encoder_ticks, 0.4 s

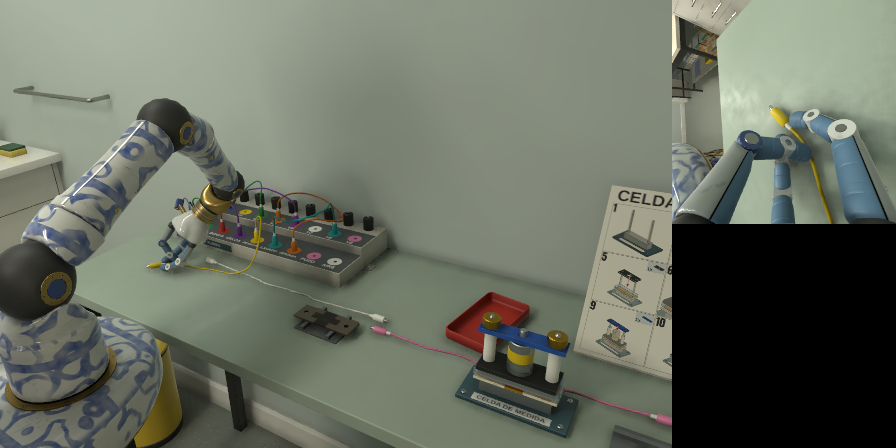R joints -4 58 16 80 27 70 46, 470 262 16, -50 51 -71, 49 -51 -71, 22, tips 0 22 119, 16 6 145, -16 6 146. Torso joints 537. Base. Camera -261 -752 626, 75 52 -41, 55 -83 -5
1999,2705,2227,2955,2355,2844,2572,22,0,22,119,16,6,145,-16,6,146,537,0,0,2048

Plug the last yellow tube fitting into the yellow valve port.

1998,2709,2226,2951,2354,2844,2573,37,0,21,119,18,23,150,-18,23,149,536,0,0,2048
